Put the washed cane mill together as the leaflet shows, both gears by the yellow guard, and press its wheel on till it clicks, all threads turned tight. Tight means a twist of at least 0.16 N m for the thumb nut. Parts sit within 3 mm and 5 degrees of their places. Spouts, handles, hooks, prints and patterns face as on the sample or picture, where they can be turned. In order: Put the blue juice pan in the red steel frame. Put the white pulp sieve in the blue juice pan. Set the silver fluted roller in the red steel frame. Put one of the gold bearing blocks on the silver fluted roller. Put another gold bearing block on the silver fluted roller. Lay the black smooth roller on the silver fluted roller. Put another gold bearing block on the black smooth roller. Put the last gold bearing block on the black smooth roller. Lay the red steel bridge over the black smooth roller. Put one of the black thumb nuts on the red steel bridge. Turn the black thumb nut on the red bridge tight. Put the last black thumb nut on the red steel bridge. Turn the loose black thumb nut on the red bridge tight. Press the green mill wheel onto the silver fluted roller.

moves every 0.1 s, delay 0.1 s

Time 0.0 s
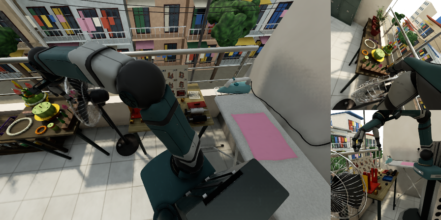C553 R378597343500600499410500543096t515488623i521606624m504606625e485538297 E470553

hold
Rt500499499i500502499
Rt500492497i500509496m500505498
Rt498485492i500514492m500514492
Rt499481488i500521487m500516489
Rt500484487i500518485m500515488
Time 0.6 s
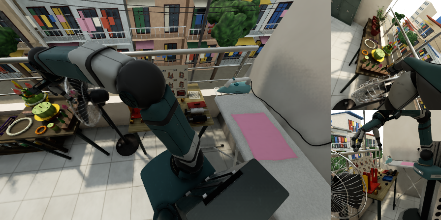C553 R378597343500600500410500543096t514477618i521614621m504616620e485538297 E470553

Rt500490491i500513488m500512490
Rt501495495
Rt501498498
hold
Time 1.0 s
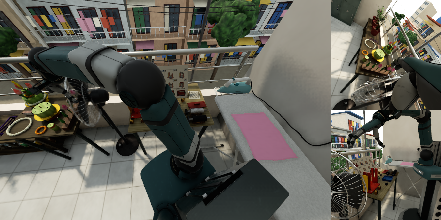C553 R378597343500600500410500543096t515464607i521630607m504630609e485538297 E470553

R500498500
R500492500e500492500
R500484500e500483500
R501477500e500478500
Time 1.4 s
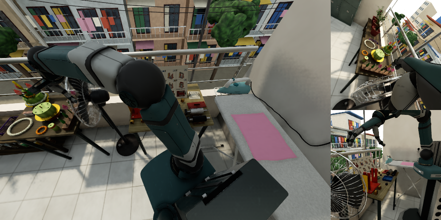C553 R378597343500600500410500543096t515463607i521630607m504630608e485538297 E470553

R501473500e500478500
R500474500e500479500
R500480500e500480500
R500481500e500480500
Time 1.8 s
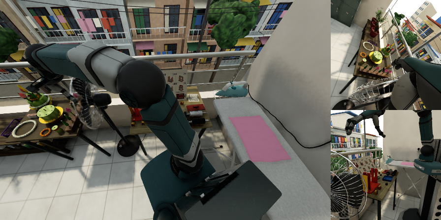C553 R378595343500600500410500543096t515463607i521630607m504630608e485538297 E470553

R500481500e500480500
R500480500e500480500
R500482500e500480500
R500487500e500480500
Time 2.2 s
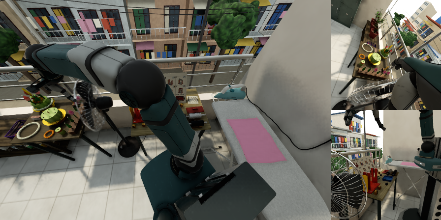C553 R377596343500600500410500543096t515463607i521630607m504630608e485538297 E470553

R501494500
hold
hold
hold
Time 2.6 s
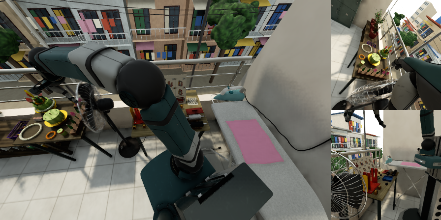C553 R378597343500600499410500543096t515463607i521630607m504630608e485538297 E470553

hold
R504502502t500504504i500494505m500495505
R510506504500501500500t500505505
R520511507500503500500i500494505m500494505
R530515510500504500500t500504503i500495504m500495504
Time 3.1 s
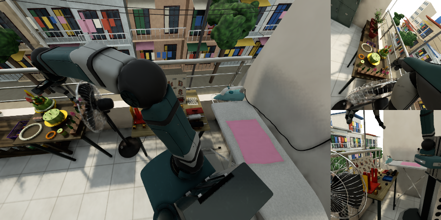C553 R381599344500600500410500544096t515467610i521625612m504626613e489536296 E470553

R538520513501504500500t500504502
R542523514501505499500t500503502m500498501
R544526514500506499500t500501500i500498501m500498500
R544528514501506499500t500506503i500494503m500496501
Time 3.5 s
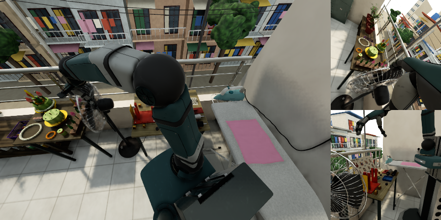C553 R397608349500600500414500551096t515471613i521621615m504622616e498533294 E470553

R544529513501506499500t500501500i500499500m500499500
R544530512501506499500t500504503i500497502m500498501
R543530511501506499500t500509505i500493503m500496502
R542531511501506499500t500514507i500490504m500494502
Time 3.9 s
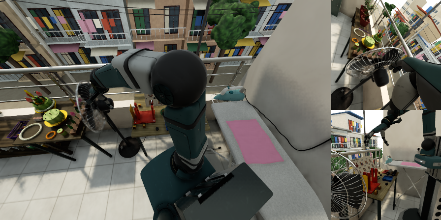C553 R416621354500600502419499558096t515475616i521617617m504619616e506531292 E470553

R542531511501507499500t500495497i500506497m500504499
R543531510500507499500m500506498
R543531510500507499500
R543532510501507499500
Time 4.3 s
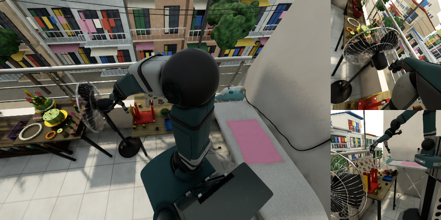C553 R433635358501600502425500566096t515474615i521620615m504621616e509530292 E470553

R543532511501508499500
R543531511501508499500
R543531510501509499500
R543532510500509499500
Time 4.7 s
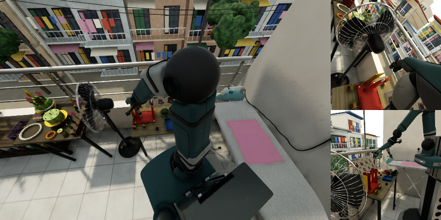C553 R452649362503600503434499575096t515472614i521621615m504622616e508531296 E470553

R542533511500509498500
R542533511501509499500
R541534511501510499500
R541535511501510499500
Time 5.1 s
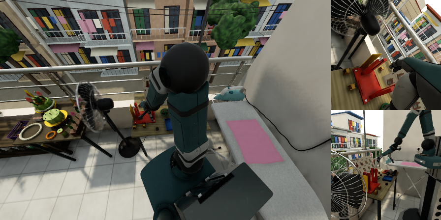C553 R469663366504600504445499584096t515472614i521621615m504622616e506534307 E470553

R539536511501509498500
R538537511500509498500
R538538511500510499500
R538538511501509499500
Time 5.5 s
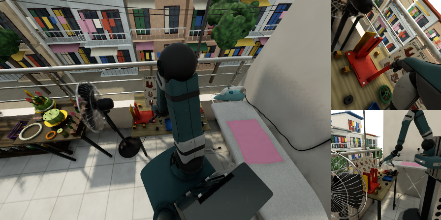C553 R485680370506600503458500591096t515472614i521621615m504622616e505543325 E470553

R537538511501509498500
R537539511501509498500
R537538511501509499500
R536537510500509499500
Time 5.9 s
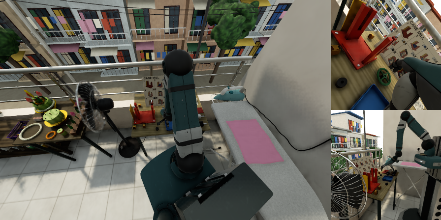C553 R501697375508600503471500596096t515472614i521621615m504622616e510558344 E470553

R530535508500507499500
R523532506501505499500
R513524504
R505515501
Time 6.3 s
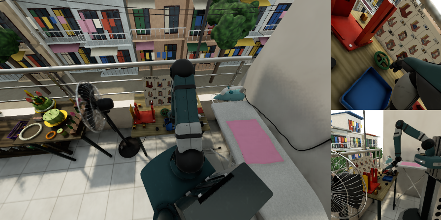C553 R512711378510599502480500598096t515472614i521621615m504622616e516571354 E470553

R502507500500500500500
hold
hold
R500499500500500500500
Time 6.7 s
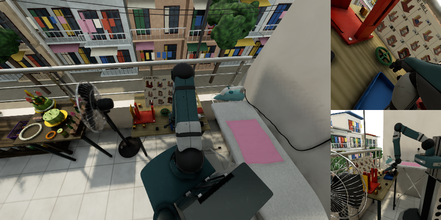C553 R512714378510599502481500598096t515472614i521621615m504622616e516573355 E470553

hold
hold
R503498500
R507495500500500499500
R514490500500501498500
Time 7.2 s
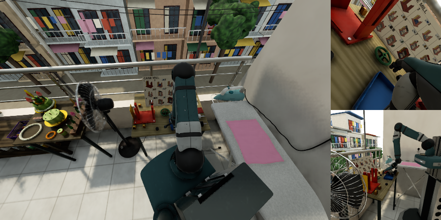C553 R514713378511599502481500598096t515472614i521621615m504622616e517572354 E470553

R519487500501501497500
R518493499501501497500
R514501499500500497500
R508506500500500498500
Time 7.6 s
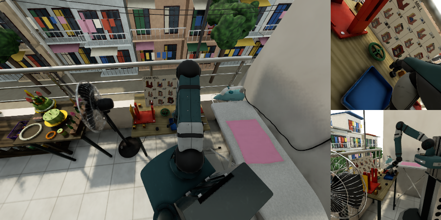C553 R521710378515599503482500598096t515472614i521621615m504622616e522569353 E470553

R503508501
hold
hold
hold
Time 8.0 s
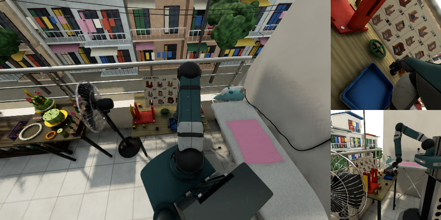C553 R522712378516599503482500598096t515472614i521621615m504622616e522572354 E470553

R501505499t500503502i500497502m500497502
R502510499t500506503i500495502m500497501
R501514499t500503502i500498502m500498502
R501515500t500507503i500495502m500497501
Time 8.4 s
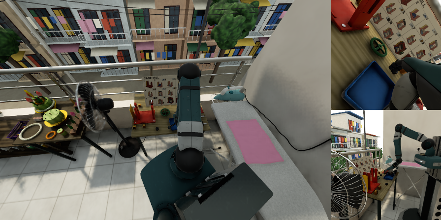C553 R522716378516599503482500598096t515476616i521617617m504619617e523576356 E470553

R500514500t500499500i500501500m500500501
R500511500t500498499
R500506500m500501500
hold
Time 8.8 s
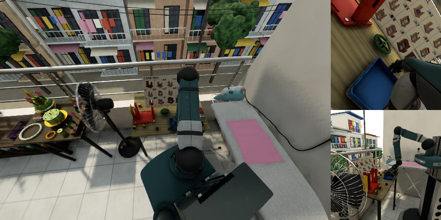C553 R522721378516599503482500598096t515476616i521618617m504619618e523580359 E470553

Ri501500500
hold
Rt500502502i501494504m500494504
Rt500505503
Ri500493504m500494503
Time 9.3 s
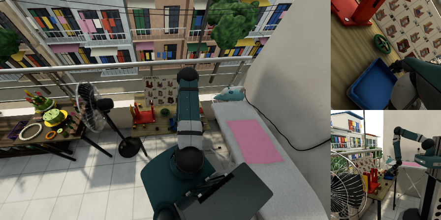C553 R522720378516599504482499598096t515478618i521616619m504616620e523580359 E470553

Ri500492505m500493504
Rt500502501i500492504m500493503
Ri501490505m500493503
Rt500502501i501490504m500492503
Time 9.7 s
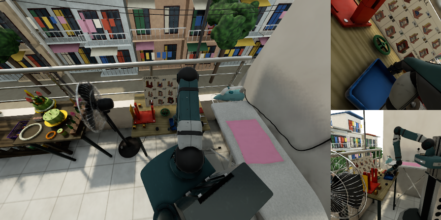C553 R522720379516599505482498598096t515481619i520612621m504613623e523580359 E470553

Ri501491504m501492502
Rt500504503i501491504
Rm501493501
Rt500505502
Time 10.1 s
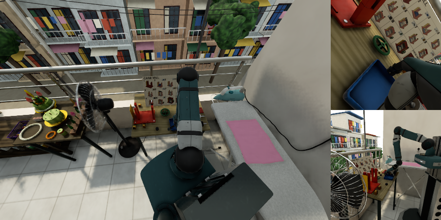C553 R522720379516599506482497598096t515484622i520608623m504609624e523580359 E470553

Rt500502500i501493502
Rm500496501
hold
Rt500501500i501494502m500501500
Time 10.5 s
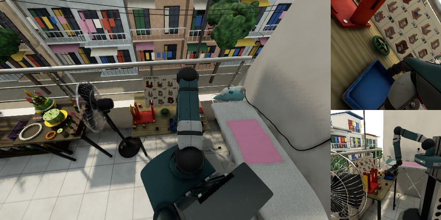C553 R522719379516599506482497598096t515484621i520605624m504607624e522580359 E470553

Ri501494501
Ri501498501
Rt500506502i501496502m500497501
Rt500512503i501492502m500495501
Rt500516504i501488503m501493501
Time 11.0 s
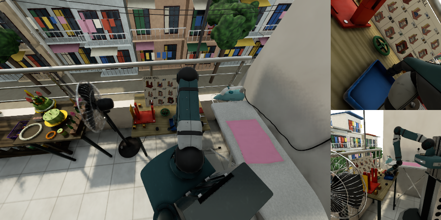C553 R521719379516599506482497598096t515486622i520605624m504609624e522580359 E470553

hold
hold
R502500499
R501495499
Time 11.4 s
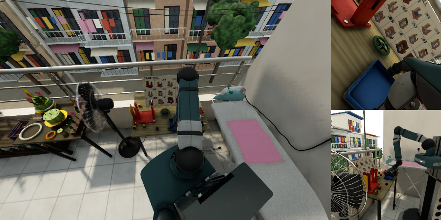C553 R522719378516599505482498598096t515488622i520605624m504609624e523579358 E470553

R496487498498498500500m500494501
R489482497499496500500
R477485495500493500500t501511502i500489499m500491500
R467490493500490500500t500493499i501504498m500499500
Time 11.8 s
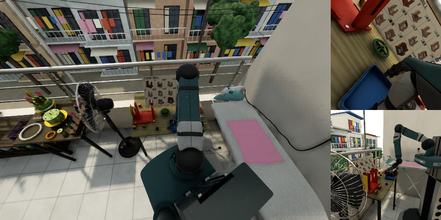C553 R518714377516599504478500598081t515501625i521593627m504602625e518573355 E470553

R476495494500492500500t500498499i501504498m500495500
R490498498t500496498i500501499m500495500
R498500500t500501499i500497500m500495500
Rt500503500i500496500m500495500
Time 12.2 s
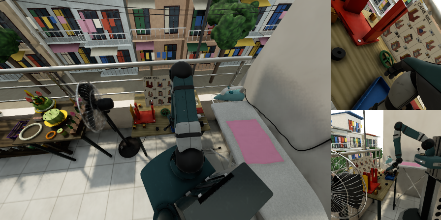C553 R510712375516599505470500595078t515500625i521592626m504594625e514571354 E470553

R500500500500500500500t500505500i500496500m500495500
Rt500505500i500496500m500495500
Rt500504500i500496500m500495500
R500500500t500504500i500496500m500495500
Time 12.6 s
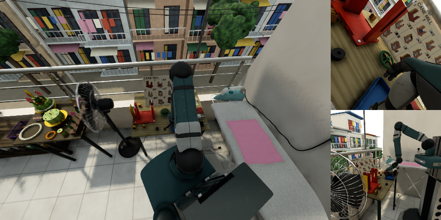C553 R510712375516599505470500595068t515505624i521587626m504589625e514571354 E470553

Rt500504500i500496500m500495500
Rt500504500i500496500m500495500
Rt500504500i500496500m500495500
Rt500504500i500495500m500495500
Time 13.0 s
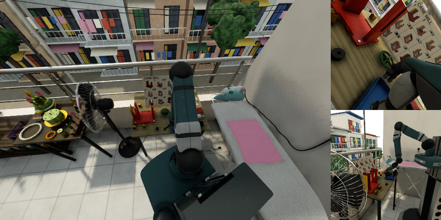C553 R510712375516599505470500595058t515509625i521582626m504582625e514571354 E470553

Rt500504500i500495500m500495500
Rt500504500i500495500m500495500
Rt500504500i500495500m500495500
Rt500504500i500494500m500495500
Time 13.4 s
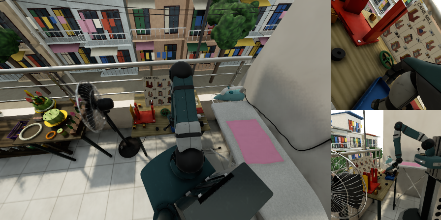C553 R510712375516599505470500595047t515514624i521576626m505576625e514571354 E470553

Rt500504500i500494500m500495500
Rt500505500i500494500m500495500
Rt500505500i500494500m500495500
Rt500505500i500494500m500495500
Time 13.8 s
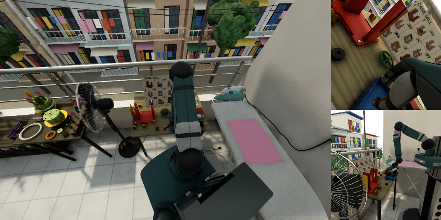C553 R510712375516599505470500595035t515519625i521568626m505569625e514571354 E470553

Rt500505500i500494500m500495500
Rt500505500i500494500m500495500
Rt500505500i500494500m500495500
Rt500505500i500494500m499495500
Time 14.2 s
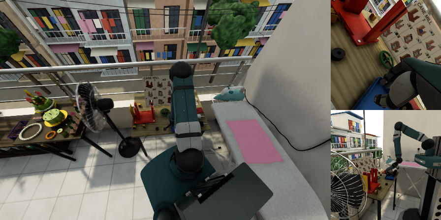C553 R510712375516599505470500595022t516525625i521561626m505563626e514571354 E470553

Rt500506500i500493500m499495500
Rt500506500i500493500m500494500
Rt499506500i500494500m500494500
Rt499506500m500494500
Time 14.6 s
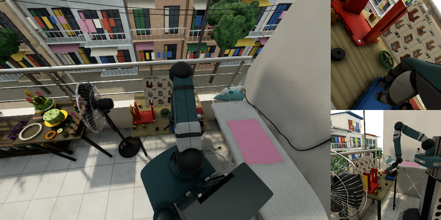C553 R510712375516599505470500595008t516532625i521553626m504556626e514571354 E470553

Rt500506500m500495500
Rt500506500
Rt500506499
Rt500504499i500500499m500499499
